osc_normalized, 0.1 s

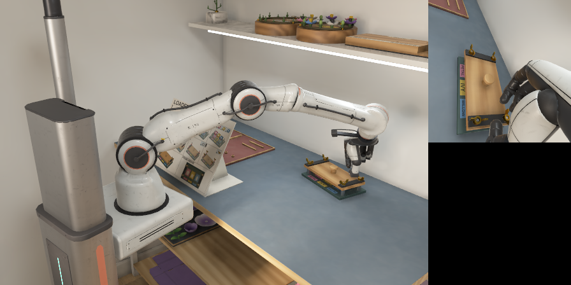R 724 -382 100, 3 0 -100, 81 58 3, 21, tips 24 37 154, 24 96 156, 9 62 105, -14 57 94, -30 55 85. Base. Camera -638 -951 799, 68 62 -38, 67 -74 -1

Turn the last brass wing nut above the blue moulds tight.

[-0.035, 0.008, -0.029, 0.002, 0.004, 0.098, 0.70, 0.000, 0.000, 0.000, 0.000, 0.000, 0.000, 0.000, 0.000, 0.000, 0.000, 0.000, 0.000, 0.000, 0.000, 0.000, 0.000, 0.000, 0.000]
